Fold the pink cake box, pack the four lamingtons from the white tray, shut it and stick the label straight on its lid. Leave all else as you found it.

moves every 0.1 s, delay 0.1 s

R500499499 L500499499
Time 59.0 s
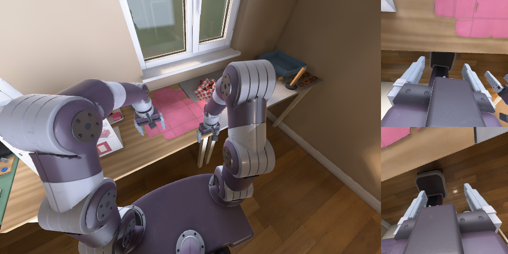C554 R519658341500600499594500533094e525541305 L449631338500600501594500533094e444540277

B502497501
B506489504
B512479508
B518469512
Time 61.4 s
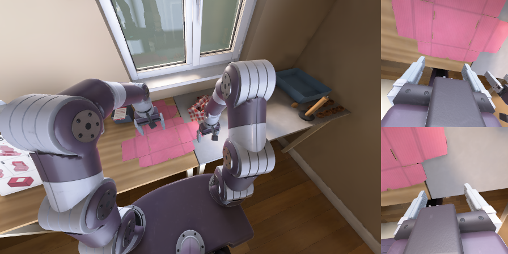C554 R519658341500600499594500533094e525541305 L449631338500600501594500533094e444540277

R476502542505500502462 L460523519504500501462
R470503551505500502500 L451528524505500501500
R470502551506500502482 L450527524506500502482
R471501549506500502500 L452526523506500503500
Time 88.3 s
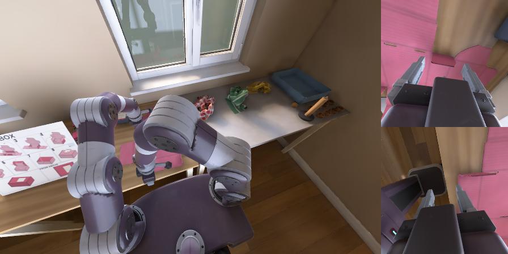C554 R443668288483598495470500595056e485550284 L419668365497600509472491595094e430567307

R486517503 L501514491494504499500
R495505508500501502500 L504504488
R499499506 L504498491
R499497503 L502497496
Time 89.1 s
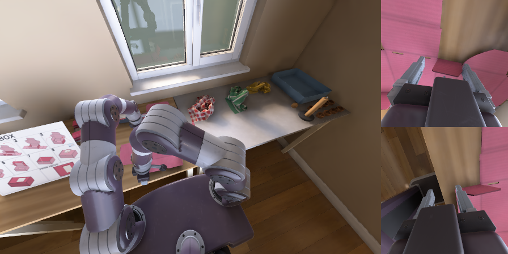C554 R436673291478597494477501597055e481556286 L420671360500600501478499598094e429569308

R495486518504501501500 L505486479
R495489520507501500500 L506490478498500499491
R495494520510502500500 L505493479
R496498519512503500500 L504496481497500500485
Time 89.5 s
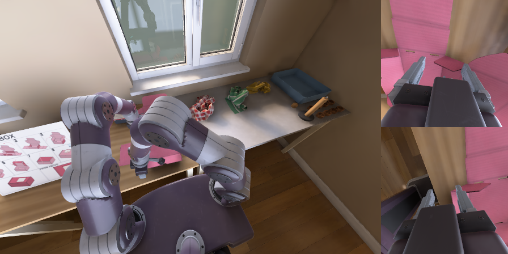C554 R434667298478598499478496598055e483552288 L421665354500600503478497598086e430561302

R496501519513503500500 L504498484
R495503520514502499500 L504501484
R495505520515502499500e494511495 L505502482495500499500
R495507522517503500500 L505503479492500498500
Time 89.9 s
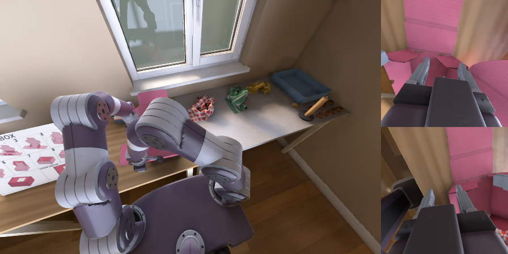C554 R432666307479596517481479596055e481553287 L422662348499600502478498598071e431557299

R495508521517503500500 L505505478490499498500
R495509519515502500500 L505507479492499498500
R497506511509501500500 L503509487501500500500
L501510494508500502500
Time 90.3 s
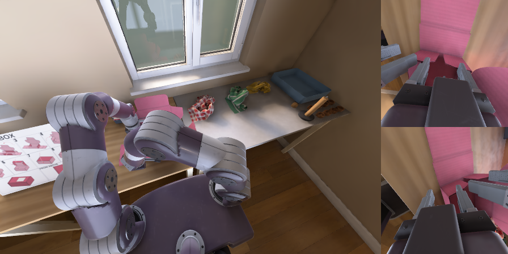C554 R430668315480589541484456588056e479559284 L424662340502600494478506597071e431555297

L501508497506500502500
R503499500498501500492
R514486497491508500500 L501504500499500500500
R528472493484517501479
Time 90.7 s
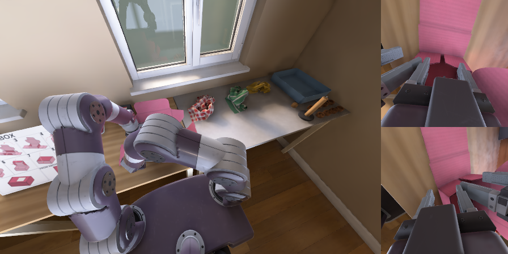C554 R430668316481588544485454587056e479560284 L424664339499600503478497598070e432553295

R540471494481525501500
R549479497481531500489
R555486501483535500500
R561491503485538500489
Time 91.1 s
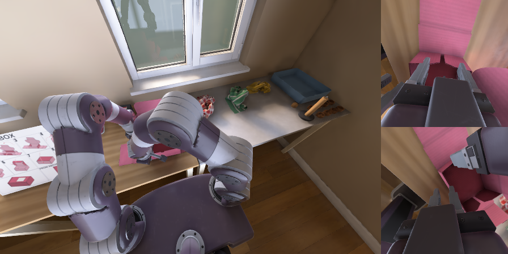C554 R445658314491596525518477596024e490547287 L424664339499600503478497598071e432553295

R565497506488539500500
R568501509490539501494 L500504500
R569503510491538501500
R568504511492536501495
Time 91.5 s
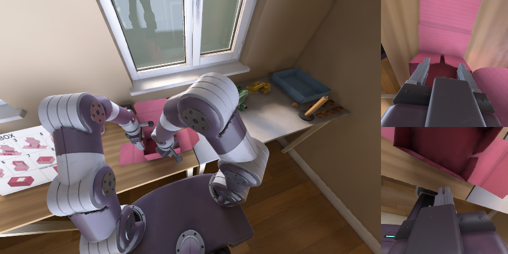C554 R473656317499600509568494573004e505540290 L424664339499600503478497598071e432553294

R567507516494530502500
R565510521495523504500
R561512526497517506500
R555513531499512506500
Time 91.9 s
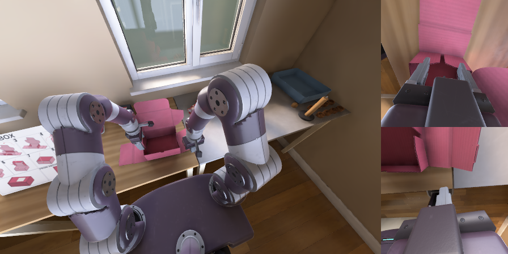C554 R500658323494600499593506537000e518539296 L424664339499600503478497598071e432553294

R539514539500508506500
R519515547500506507500
R500515555500504508500
R488514557500501508500
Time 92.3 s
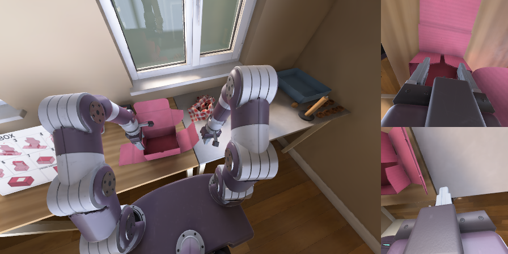C554 R516664340481598498596518523000e528546309 L424664339499600503478497598071e432553294

R489508537501500505500
R495503514
hold
hold
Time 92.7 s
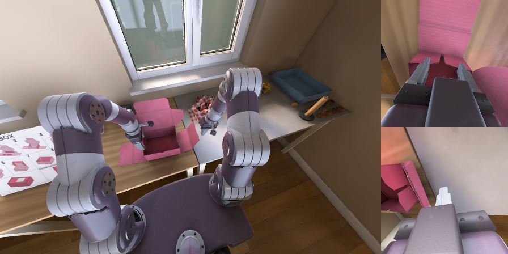C554 R513669355474596498594526522000e529554320 L424664339499600503478497598070e432553294

hold
hold
hold
R484501495498501513500
R468502492498501525515
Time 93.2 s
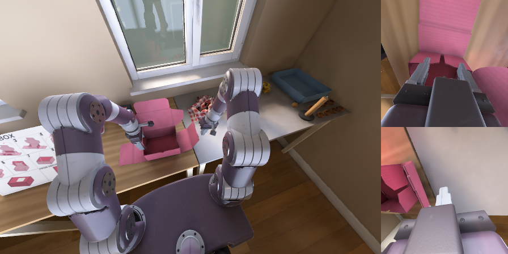C554 R513669356474596499594526522000e529553320 L424664339499600503478497598070e432553294

R464497493499501525500
R464489493499502519537
R465484492500501512500
R466483492500500506519
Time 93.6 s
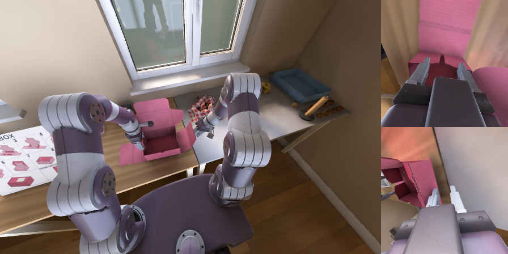C554 R499667352445583497582555518037e531558322 L424664339499600503478497598070e431553294

R465488491
R464494492500500501504
R464499492
R465501492500500498493
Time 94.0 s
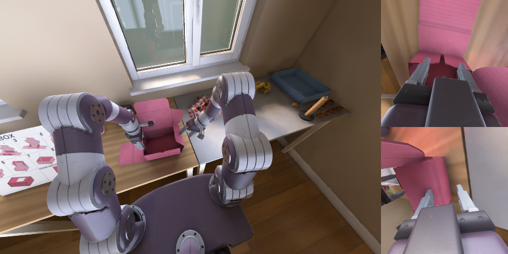C554 R484663349441581497579558518060e524555318 L424664339499600503478497598070e432553294

R472504493500499490500
R480507494501498481493
R488511496501498474500
R494515498502498471489
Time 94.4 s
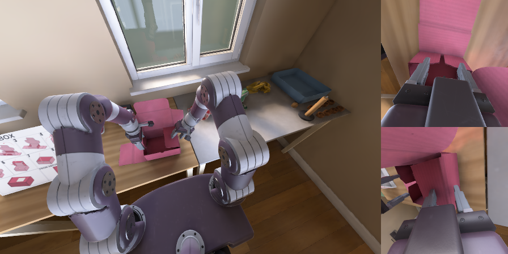C554 R472664346454589497587545520045e513553315 L424664339499600503478497598070e432553294

R498522500503499472500
R500529501503500474490
R502523502502500482489
R503512502502500492483
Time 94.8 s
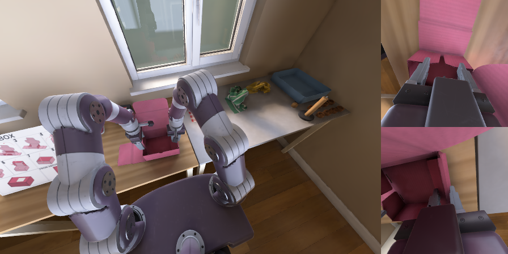C554 R472672346494600499597506522025e497555318 L424664339499600503478497598070e432553294

R505502502501500501500
R506500501500500505500
R506500501500500504500
hold
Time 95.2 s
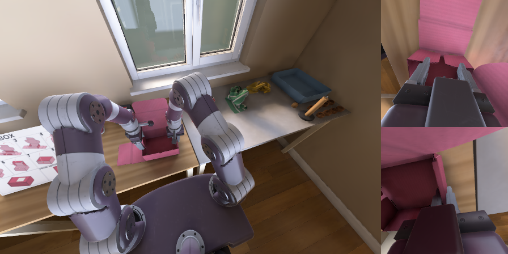C554 R473675346496600499597504523013e497557319 L424664339500600503478497598070e432553294

R504500501
R503499501500500500492
hold
L500504498499500500492
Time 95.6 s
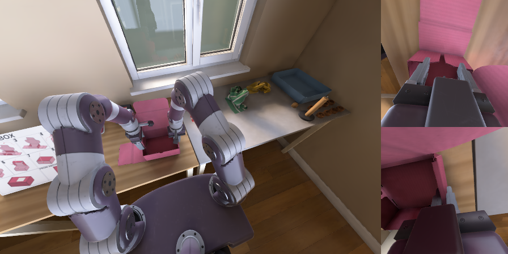C554 R474675347495600500597505523013e498557319 L424664339500600503478497598071e432553294

L496493494499505500500
R502499500500501501500 L490481488499511500473
L480479486499520500500
L472488485499527500460
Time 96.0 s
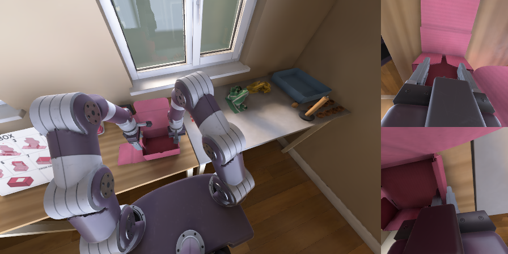C554 R474674346495600499597505522013e498556318 L422660336500600502486498599071e431550290

L467496486499531500460
L467501488499532500474
L469505491499532500500
L469508493499533501493
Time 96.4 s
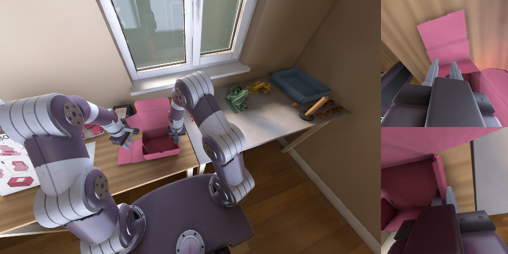C554 R475674346495600500597505522013e498557318 L409657331501600501530499595021e425549287

L470510495500533501500
L470512496500533501495
L470512496500533501500
L470512496500532500492
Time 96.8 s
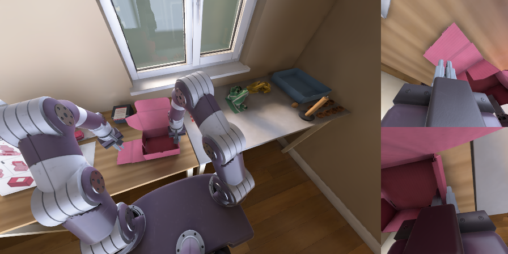C554 R475674346495600500597505522012e498557318 L396662329500600500572500570008e417552288

L470511496501533500500
L471511496501531501500
L482507497500520501500
L494502498
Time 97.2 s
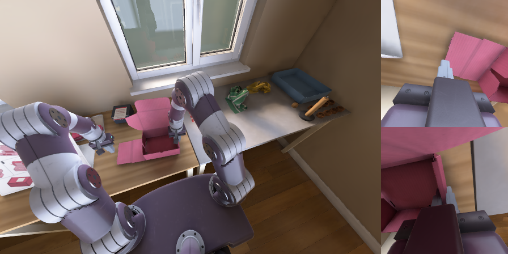C554 R475675346495600500597505522012e498557318 L383667327501600500596499528000e408558289

hold
hold
hold
hold
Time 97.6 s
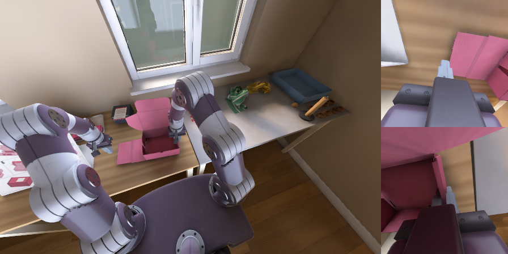C554 R475675346495600500597505522012e498557318 L381668327500600500597500522000e407558289

L501512501501501500500
L501525503
L501531503500501500500
L501529503
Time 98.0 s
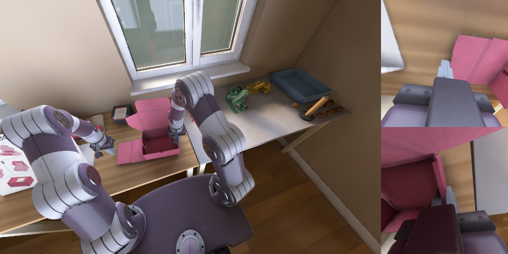C554 R475675346495600500597505522012e498557318 L381675328500600500598500521000e406562292

L502521502
L504511500
L507504500
L509500500
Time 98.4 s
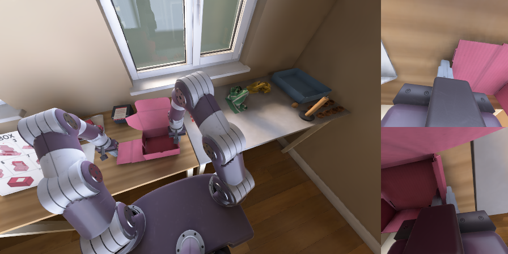C554 R475675346495600500597505522012e498557318 L382683329500600500598500521000e404569296

L508499501500501500500
L505497501
L503491500
L503487499
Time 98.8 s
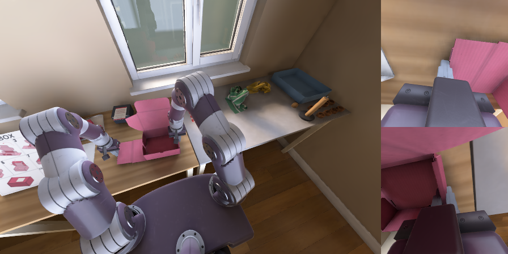C554 R475675346496600500597504522012e498557318 L384682329500600500598500520000e405568296

L503485500501500498500
L504486500501500496500
L504487500502500494500
L506487500503500492500
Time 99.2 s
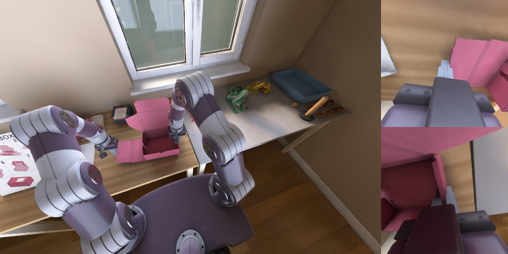C554 R475675346495600500597505522012e498557318 L385677329503600502598496520000e406564294

L512482502505500486500
L519479503508499479500
L522483504510499475500
L522491504511498473500
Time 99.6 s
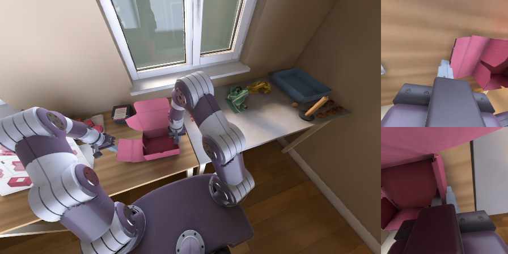C554 R475675346495600500597505523013e498557318 L390669330527596511594472520000e404562289

L520504504509498476500
L518512504507499481516
L519499503504499490500
L525482503501500496526
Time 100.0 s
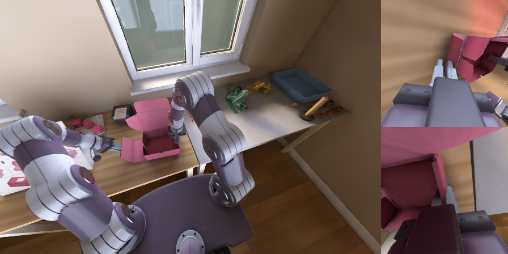C554 R475675346496600500597504523012e499557318 L398671332554581522580443517016e396568289

L529476504
L531479505500500500519
L532487506
L534494507500500499503
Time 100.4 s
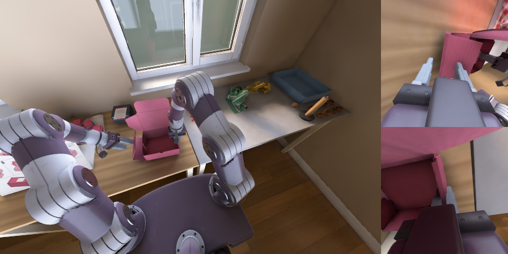C554 R475675346495600500597505523012e498557318 L410662334554581522580442517056e403561288

L535499506500500500500
L535502506499501502493
L528505504496502510500
L520507502493502518493
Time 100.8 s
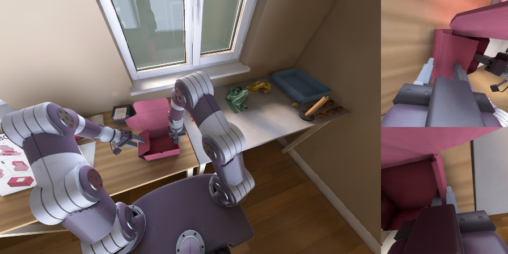C554 R475675346496600500597504523012e498557318 L424662337552583521581444517052e412558290

L512511500491502525500
L505515499489502528489
L499522499489502528500
L496528499491501526489
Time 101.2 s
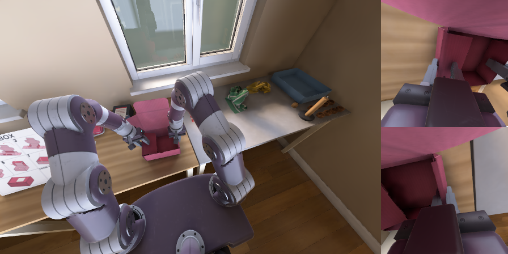C554 R474675347496600500597504523012e498557319 L428667338519598507596480520035e425555294

L495521500495501518500
L495509499498500507484
L494501498501500499500
L492500497502500496500
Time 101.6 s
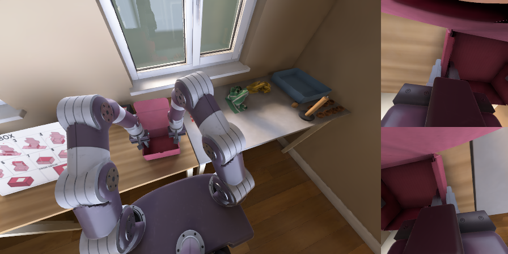C554 R474675347495600500597504522012e497557318 L427673338502600500598498521017e432559299

L493500498502501499500
L496500498501501501500
L497500498
hold
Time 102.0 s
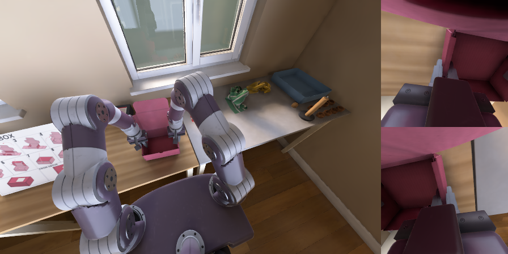C554 R474674346496600500597504522012e497557318 L426673338506600502598494521014e430558299

R503500499501500500512 L497500498501501502511
R504501500507501498500 L496502498506501506500
R503503500514502496512 L495503500512500511510
R501503500517501497500 L496503500514500512500
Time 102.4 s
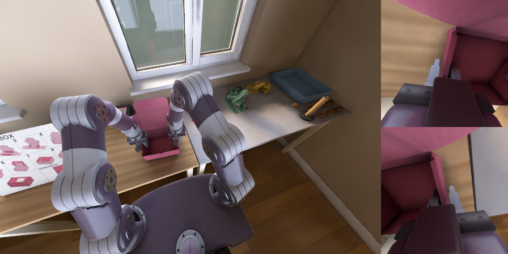C554 R475675347498600507598500522036e497556317 L425674338500600508598499520036e431558298

R499502500516500498500 L498502502513501510500
R500502501514500498500 L500502502512501508500
R501501502514499499500 L499501503512501507500
R501500503515499499500 L498501502513501507500
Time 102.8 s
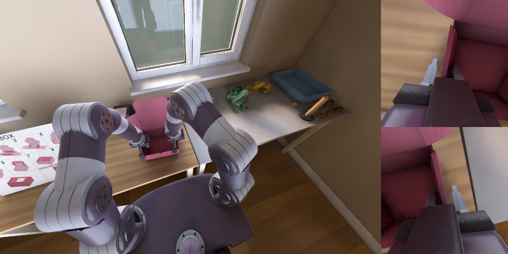C554 R475677348501596529597492521036e496558309 L424675339487595527598507520036e435558292

R501500503515499499500 L497501501513501507500
R503500503513499499500e505511487 L495501500511501506500e504523465
R507500503507499500500 L492502498506501503500
R508501503503500500500 L491502498502500501500
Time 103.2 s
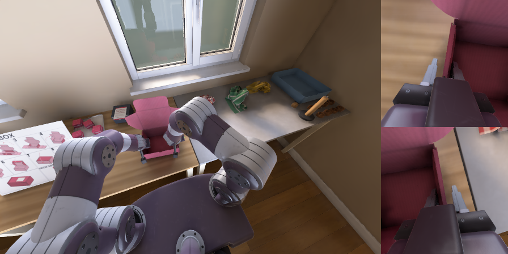C554 R475676350501588547597488521036e499564301 L423675341481588543597512520036e438568276

R507501502 L493502498
R506504501 L495505498
R504509501 L496510498
R504511501 L496515499
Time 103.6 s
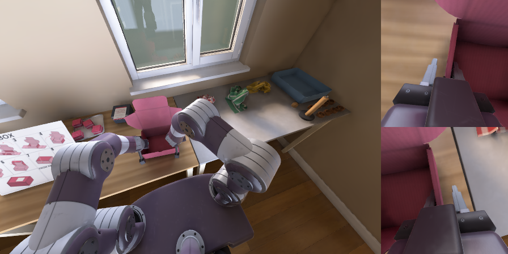C554 R476677350499587549597489521037e500565300 L421675341481587545597510520037e437569274

R504508501 L496517500e499512507
R504506501 L496515501
R503505501 L497517502
L496517502
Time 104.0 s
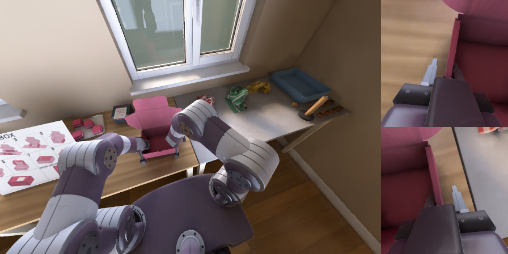C554 R476678351500587548597489520036e499566302 L421678342481588544597510520036e436572277

L496517503
R503508502 L496511502e501511500
R503512503 L496503500e501503497
R503515504e504517498 L496500500e502501494
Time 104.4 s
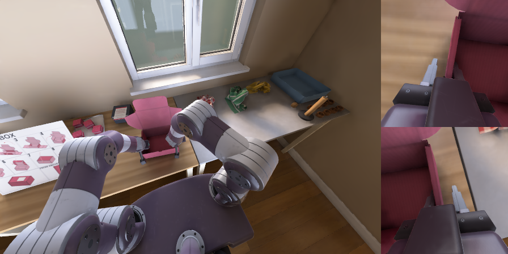C554 R476680351499588548597489521036e499567303 L421679342482589543597510520036e436571279

R503517505e504520497 L497500500
R503517506
L497502502
R502511505 L499503502
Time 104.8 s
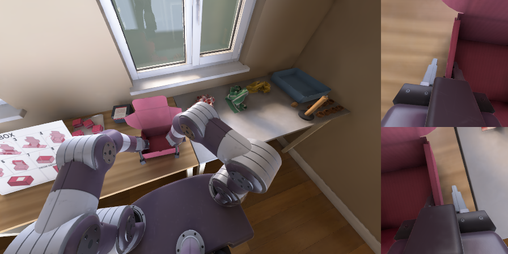C554 R476680351499589546597490521036e501568302 L421677341481588543597511520036e436569280

R500503503 L502503503
R496496501 L505499503
R493491499 L507494502
R493491499 L506492501
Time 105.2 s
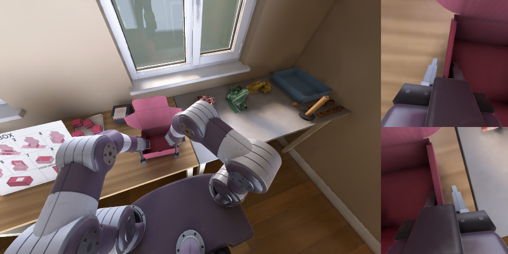C554 R475678349500589546597489521036e501566300 L423677340481588543597511520036e437569277

hold
L501498498
hold
R501499500500500500500
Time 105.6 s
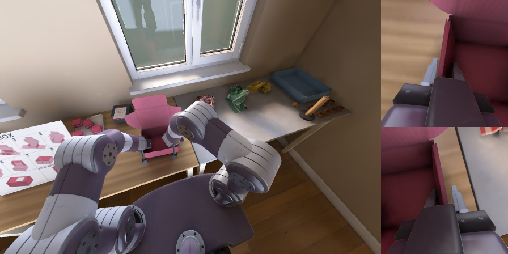C554 R474676349501588548597488520036e500566299 L424675341480588544597512520036e439567276

hold
R501500499
L500500499
hold
hold
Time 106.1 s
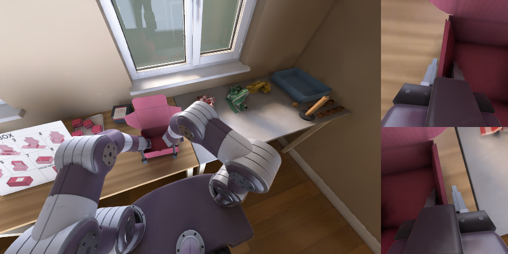C554 R474676349501588548597488521036e500566299 L424675341480588544597512520036e439567276

hold
R502500499
hold
hold
R501499500 L499500499
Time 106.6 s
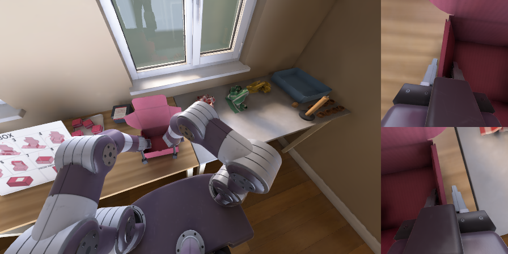C554 R474677349501588548597488521036e500566299 L424675341480588544597512520036e439567276

R506500503 L493500500
R510501505 L488500500
R509501503 L490501500
R506501501 L494501499
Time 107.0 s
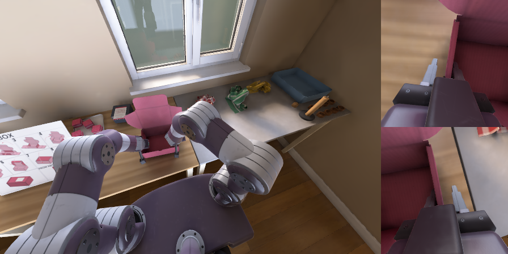C554 R476677351500588548597488521037e501566299 L421676341481588544597511520036e437568276

R505501500
R505500500
hold
hold
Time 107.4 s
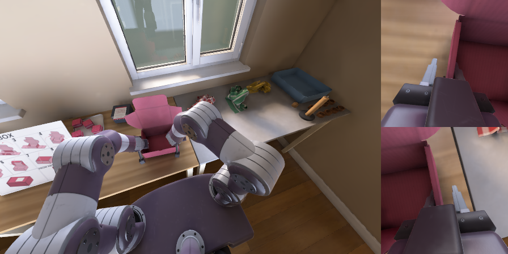C554 R477677351499588548597489521037e502566299 L421676341481588544597511520037e437568276

hold
R504504500 L497503499
R503508500 L497507500
R503507500 L497510501
L497514502
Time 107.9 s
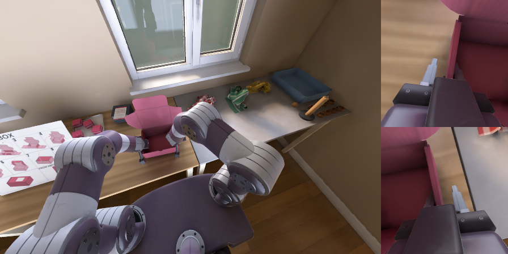C554 R476678352499588548597490521037e502567300 L421677342481588544597511520037e436570277

R503506500 L497516502
L497517503
L497517504
hold
